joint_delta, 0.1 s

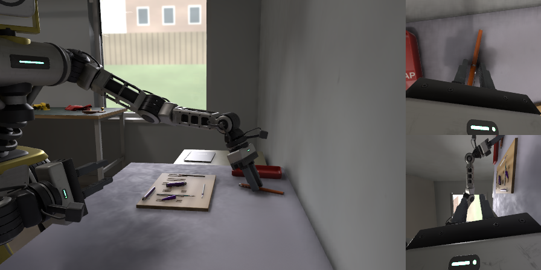R joints -2 19 1 101 -68 74 -3, 393 -109 140, 22 97 10, 20 5 -98, 28. L joints 55 23 -48 48 -132 59 3, 665 255 15, 46 -9 -88, -19 -98 0, 26. Torso joints 363. Base. Camera 780 -617 334, -31 93 -19, 95 31 0

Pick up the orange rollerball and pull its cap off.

R501500500499500500500500 L500497500493500496498500 B500500500
